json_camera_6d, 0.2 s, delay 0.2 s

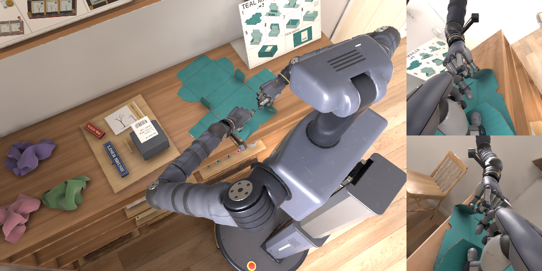R 260 -121 1315, -30 63 72, -74 33 -59, 14, tips 17 26 105, 18 68 106, 7 43 71, -10 41 63, -21 39 57. L 181 -54 1284, 28 15 95, -62 78 6, 14, tips 17 -27 105, 18 -67 106, 6 -44 71, -10 -40 63, -21 -40 57. Base. Camera 1171, -1 -44 -90
{"right": {"position": [0.260, -0.121, 1.315], "rotation": [0.605, 0.707, -0.367, -0.738, 0.325, -0.591], "gripper": 0.014, "thumb": [0.017, 0.026, 0.105], "index": [0.018, 0.068, 0.106], "middle": [0.007, 0.043, 0.071], "ring": [-0.010, 0.041, 0.063], "little": [-0.021, 0.039, 0.057]}, "left": {"position": [0.181, -0.054, 1.284], "rotation": [0.733, 0.605, -0.312, -0.620, 0.783, 0.061], "gripper": 0.014, "thumb": [0.017, -0.027, 0.105], "index": [0.018, -0.067, 0.106], "middle": [0.006, -0.044, 0.071], "ring": [-0.010, -0.040, 0.063], "little": [-0.021, -0.040, 0.057]}, "base": [0.000, 0.000, 0.000]}

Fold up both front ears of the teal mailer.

{"right": {"position": [0.250, -0.103, 1.330], "rotation": [0.606, 0.707, -0.364, -0.698, 0.254, -0.669], "gripper": 0.009, "thumb": [0.017, 0.031, 0.104], "index": [0.018, 0.064, 0.105], "middle": [0.007, 0.043, 0.070], "ring": [-0.010, 0.041, 0.062], "little": [-0.021, 0.039, 0.056]}, "left": {"position": [0.193, -0.054, 1.307], "rotation": [0.733, 0.603, -0.314, -0.581, 0.795, 0.171], "gripper": 0.009, "thumb": [0.018, -0.031, 0.105], "index": [0.018, -0.064, 0.105], "middle": [0.006, -0.044, 0.070], "ring": [-0.010, -0.041, 0.062], "little": [-0.021, -0.040, 0.056]}, "base": [0.000, 0.000, -0.001]}
